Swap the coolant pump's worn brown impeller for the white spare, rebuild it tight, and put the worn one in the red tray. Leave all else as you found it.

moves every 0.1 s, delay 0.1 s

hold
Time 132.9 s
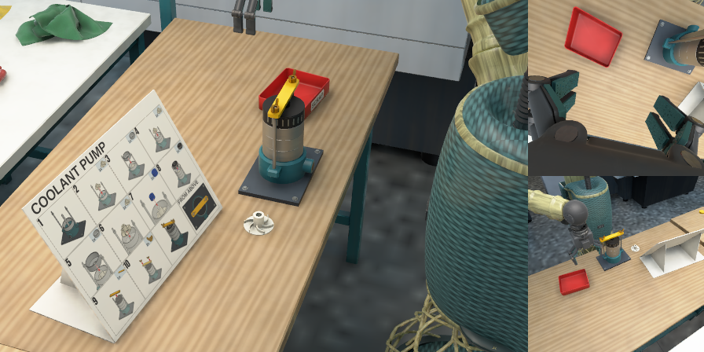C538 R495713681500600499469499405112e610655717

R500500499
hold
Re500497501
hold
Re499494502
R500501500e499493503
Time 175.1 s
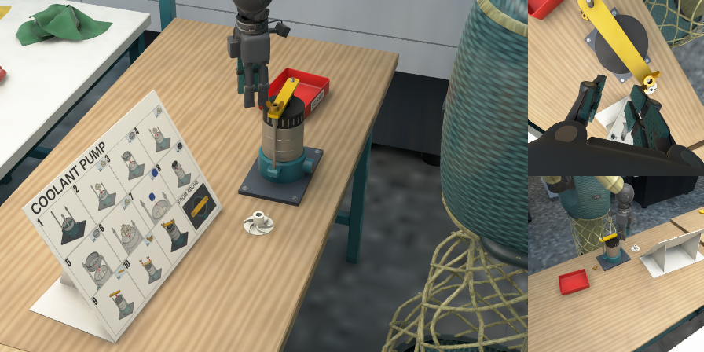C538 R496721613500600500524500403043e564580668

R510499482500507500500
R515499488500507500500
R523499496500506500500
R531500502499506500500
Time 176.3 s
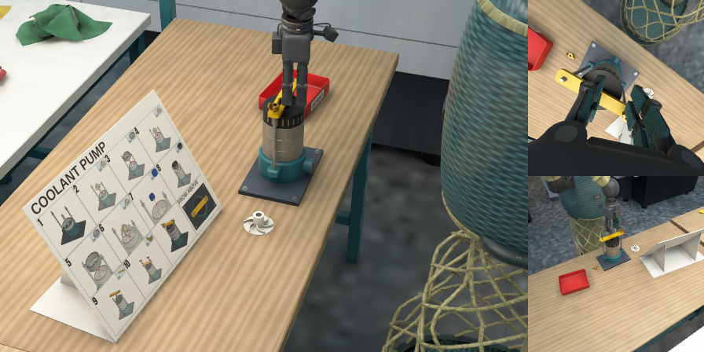C538 R517720617500600500494500400044e578570664

R482499508501506500500
R473500504501507500500
R469500503500507500500
R471500504500507500500
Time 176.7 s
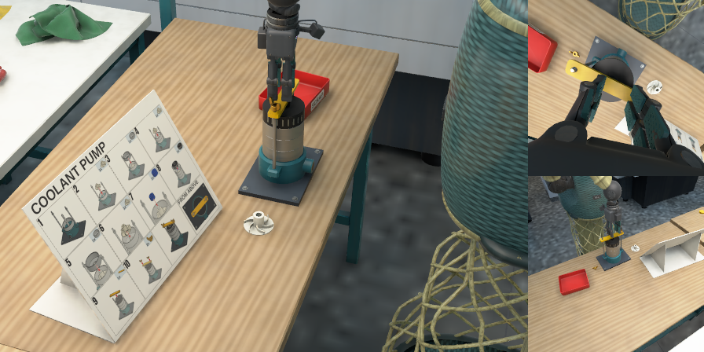C538 R507720620500600500484500401044e574572663

R478500501500507501500e488505495
R486500493500507501500e491502491
R492499485501506501500e492499484
R495499480501506500500e494498480
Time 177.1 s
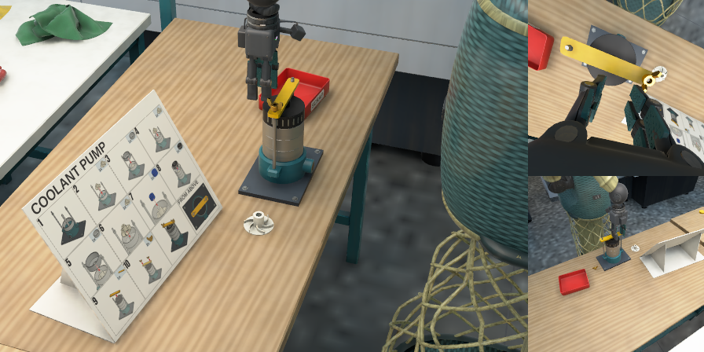C538 R500720618500600500474500403043e569573659

R501500480500507500500e497496481
R508500483499507500500
R519499486500506501500
R525499488500506501500
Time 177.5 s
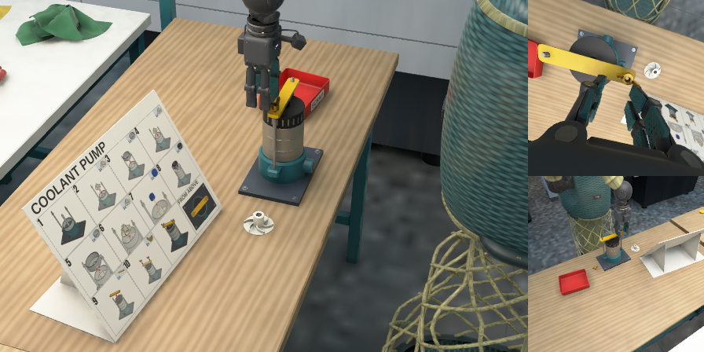C538 R503720610500600500465500406043e570571651

R519501489
R505503491
hold
hold
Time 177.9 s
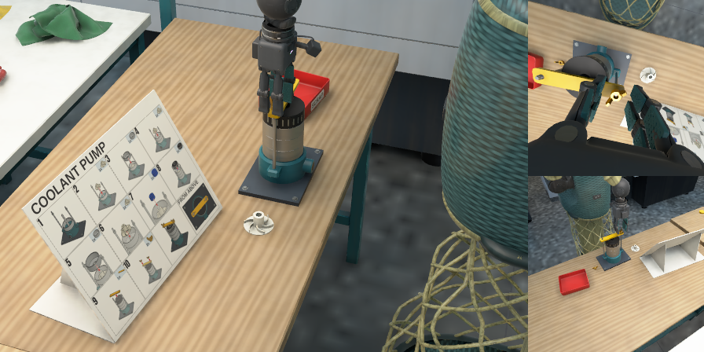C538 R507721607500600500462500408044e571569647

hold
R501499499500500500475
hold
hold
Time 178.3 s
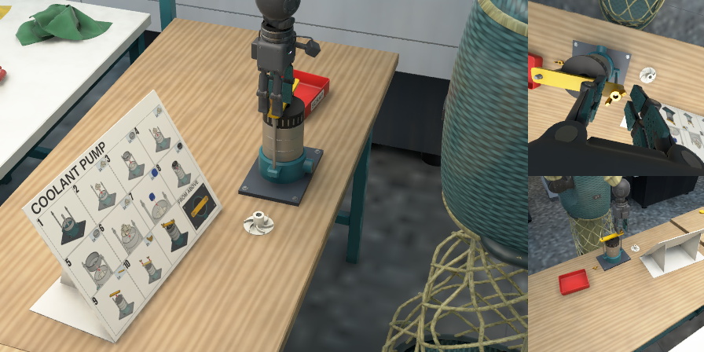C538 R507721607500600500462500408026e571569647

hold
R501499500500504500500
R500500500500522500500
R500500500500537500500e505492471
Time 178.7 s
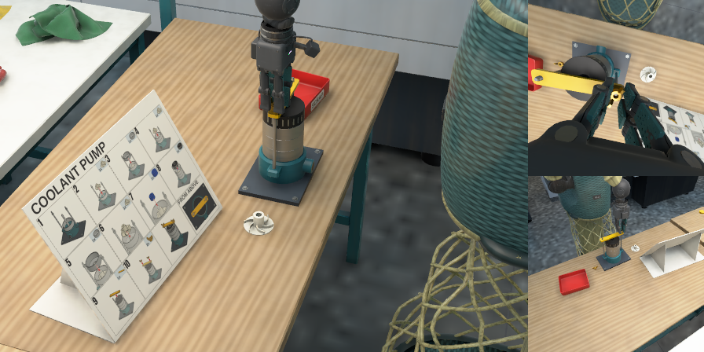C538 R507721607500600500449500414019e571568643

R500499498500527500500
R500499499500510500500
hold
hold
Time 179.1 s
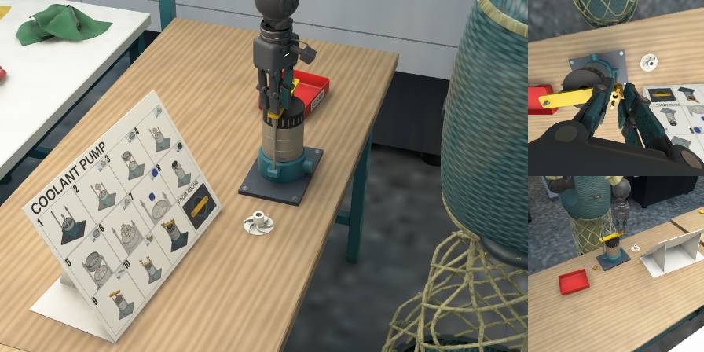C538 R507721607500600500430500429019e572567638

R501500500
R501501500500500500481
hold
hold
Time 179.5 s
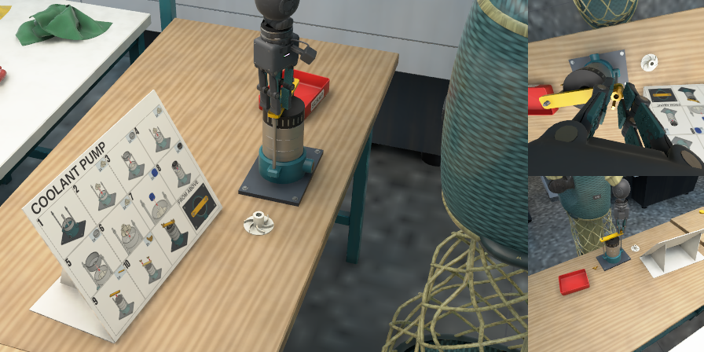C538 R507721607500600500430500429013e572567638

hold
R501500500500496500500
R501500500500476500500
R501500500500455500500
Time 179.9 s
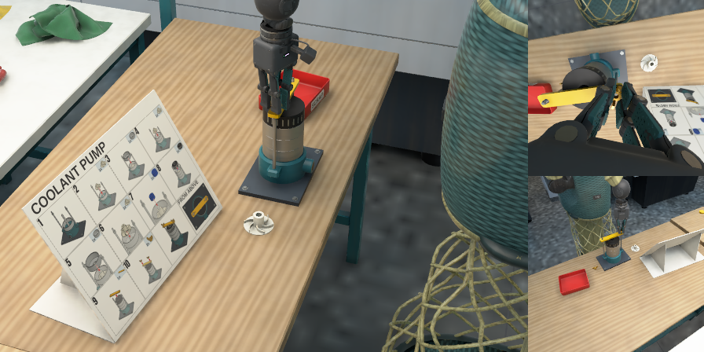C538 R507721607500600500441500419012e572568642

R501500500500445499500e492516550
R501500500500442499500
R500501500500442499500e490524554
R500501500500442499500
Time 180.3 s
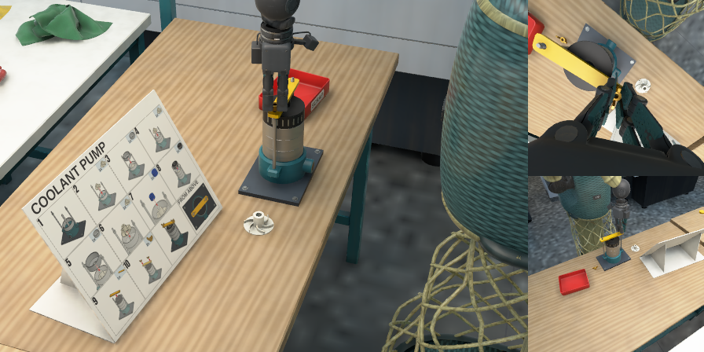C538 R507721607499600501521501402012e568575662

R500501500500443499500e489529550
R500501500500442499500
R500501500500442499500
R500502499500442499500e490533539
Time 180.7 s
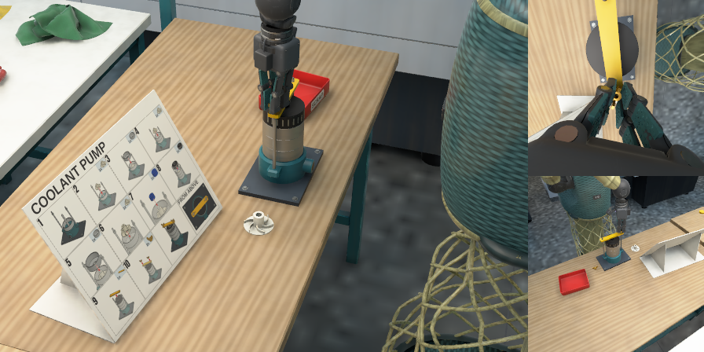C538 R507721607499600500588501452012e565587681

R500502499500443499500
R499502499500443498500e490533532
R499502499500443499500
R499502499500447499500e493528524
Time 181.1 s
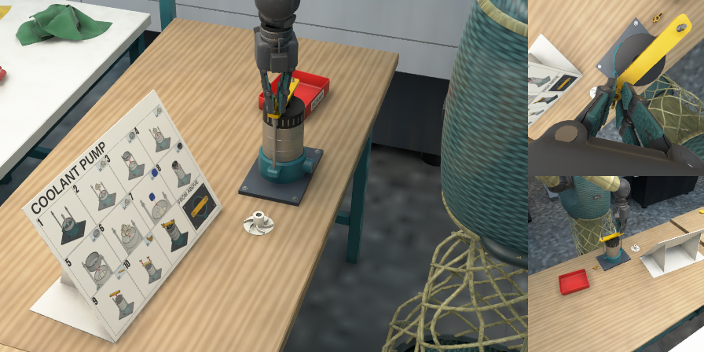C538 R507721607500600500594500534012e561600694

R500500499500466499500
R500497500500487500500
R500497499500497500500
hold
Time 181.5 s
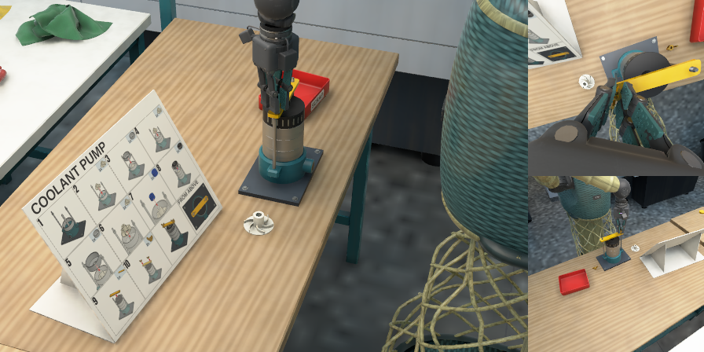C538 R507720607500600500579500561012e561604698

hold
hold
R500491500
R500482498
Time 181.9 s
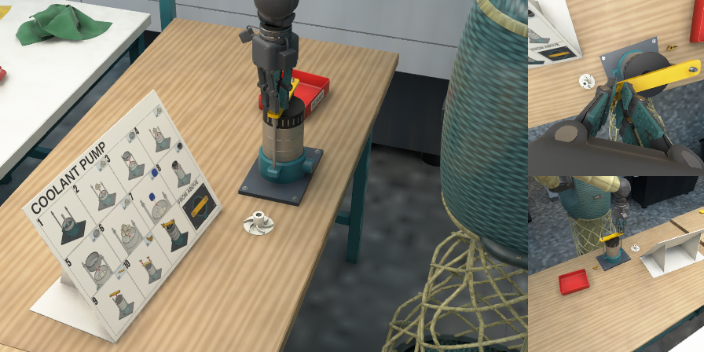C538 R507719607500600500579500561012e561604698

R502479489500503500500
R504482479500507500500
R505489465500512500500e490484472
R507497455500515500500e483484461
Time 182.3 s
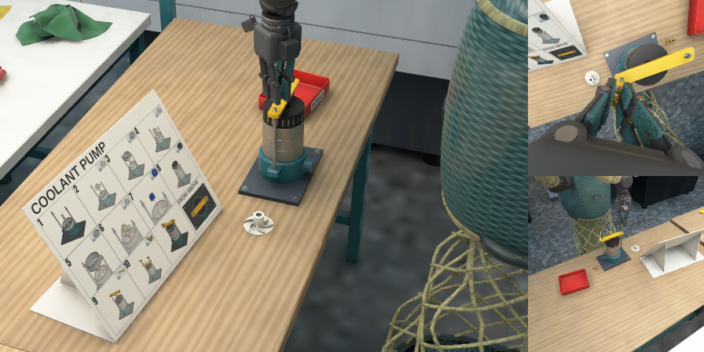C538 R508711599500600500585500552012e561598691

R508506451500517500500e480485454
R508512453499518500500e480487452
R507520458499518501500e480491452
R506528463499518501500
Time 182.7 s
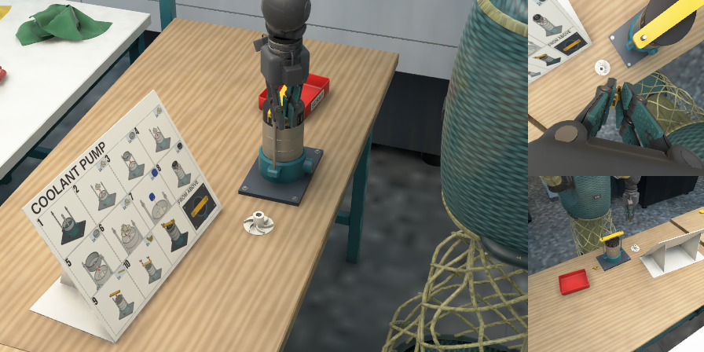C538 R512716579500600500596500528012e552592670

R505536469499518500500
R504541474499518500500
R504545477499518501500e478506451
R503545479500517501500e479509450
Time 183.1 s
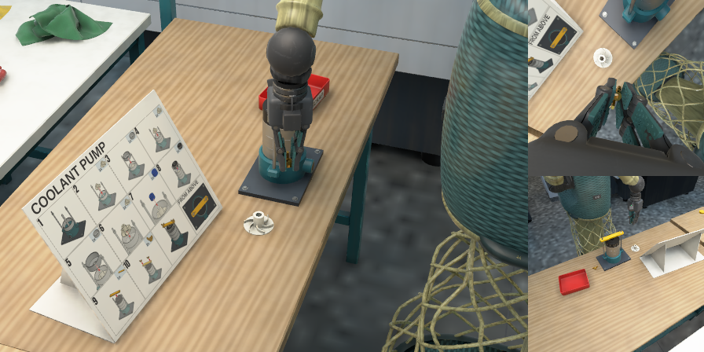C538 R514734566500600500600500501012e542593648

R503546479500517501500e481511448
R504546479499517501500e483513446
R503546481499515501500e484515446
R502547485500512500500e484519450
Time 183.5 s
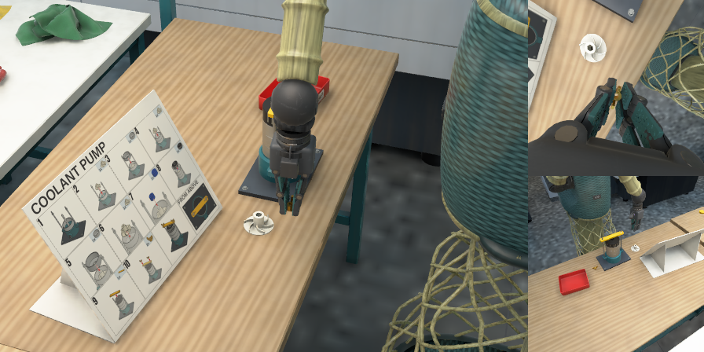C538 R516754557500600500597500477012e534599625

R502545491500508500500e481527469
R501540495499505501500e478533490
R500528499499502501500e483526500
R501518501e489518502
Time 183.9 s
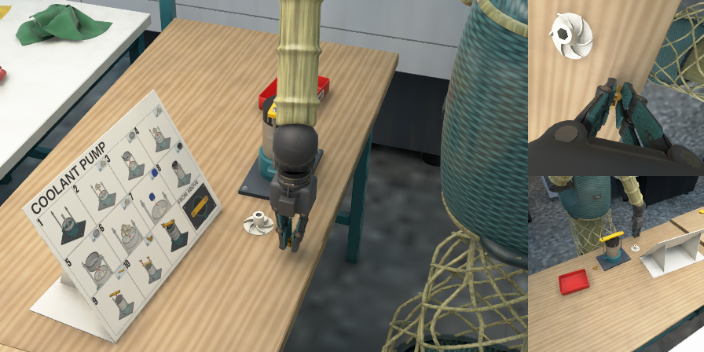C538 R516771555500600500595500468012e526611618

R501512500e492514504
R500509499e493512504
R499505500e495507504
hold
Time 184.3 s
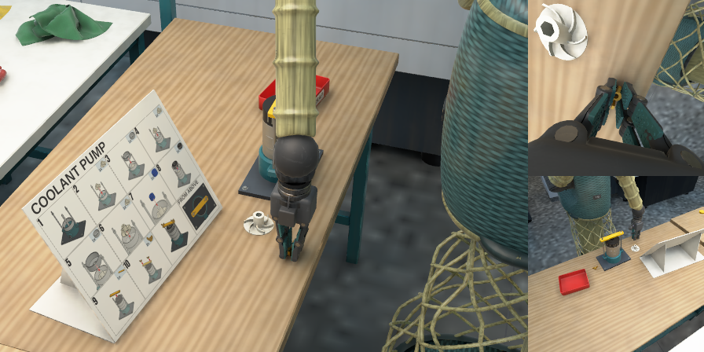C538 R516775554500600500595500468012e523616620

hold
hold
R500502500500500500532
hold
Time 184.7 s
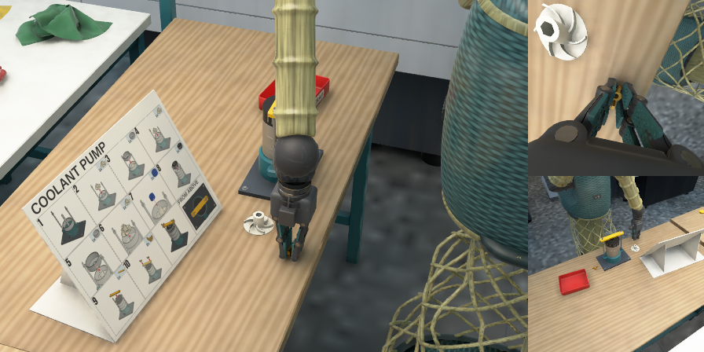C538 R516775554500600500595500468015e523616620

hold
hold
hold
hold
R500494500
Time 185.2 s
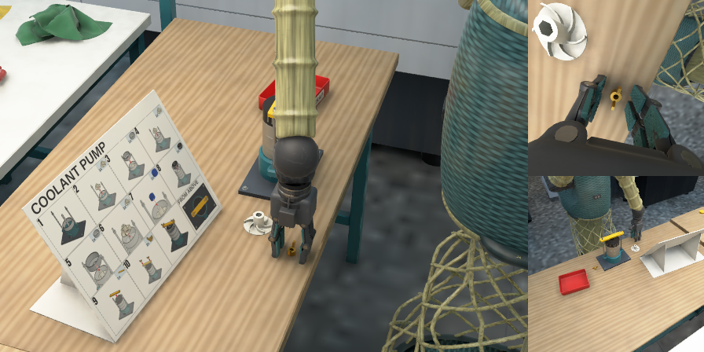C538 R516775554500600500595500468044e523616619

R500484500
R500471502
R501460505e514479528
R500454509500500500503e517476537
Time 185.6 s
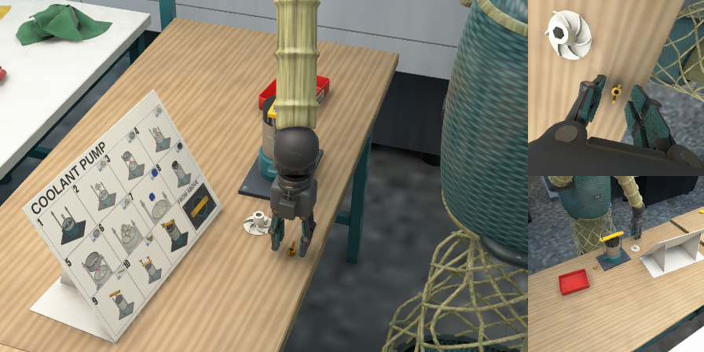C538 R516766555499600500595500468044e527609626

R499454515e519477540
R499454519500500499500
R499455521
R499455522e524481542
